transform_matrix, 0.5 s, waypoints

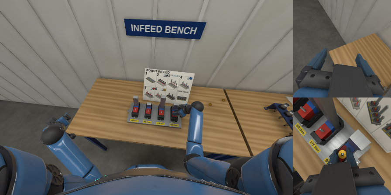R 528 -245 86, 32 37 -87, 75 -66 0, 27. L 392 507 265, 58 55 -60, 71 -70 5, 94. Base. Camera 105 -2 851, 61 -2 -79, -3 -100 0
right matrix: 0.573 0.754 0.322 0.528 0.656 -0.657 0.371 -0.245 0.492 -0.001 -0.871 0.086; gripper: 0.027
left matrix: 0.392 0.710 0.585 0.392 0.455 -0.702 0.548 0.507 0.800 0.051 -0.598 0.265; gripper: 0.094
base: 0.000 0.000 0.000

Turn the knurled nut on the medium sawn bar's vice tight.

right matrix: 0.865 -0.117 0.488 0.528 -0.101 -0.993 -0.059 -0.245 0.492 0.002 -0.871 0.087; gripper: 0.000
